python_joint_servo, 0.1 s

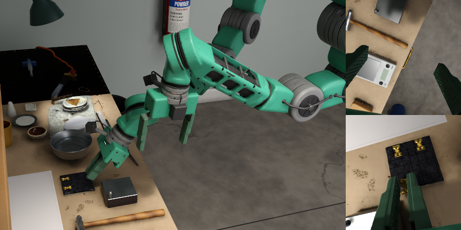R joints -35 28 19 46 135 76 20, 636 104 33, 60 -2 -80, -3 -100 0, 13. L joints 4 -17 87 52 117 159 -153, 480 249 219, 10 -10 -99, -99 -13 -9, 104. Torso joints 242. Base. Camera 807 1116 839, -32 -80 -51, -94 34 6
right.servo_j([-0.614, 0.496, 0.328, 0.810, 2.352, 1.329, 0.354])
right.gripper.move(0.013)
left.servo_j([0.078, -0.293, 1.513, 0.913, 2.046, 2.770, -2.678])
left.gripper.move(0.104)
torso.move(0.242)
base.move(0.000, 0.000, 0.000)

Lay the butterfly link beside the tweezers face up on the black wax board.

right.servo_j([-0.612, 0.506, 0.320, 0.799, 2.356, 1.318, 0.358])
right.gripper.move(0.000)
left.servo_j([0.079, -0.292, 1.513, 0.912, 2.046, 2.771, -2.678])
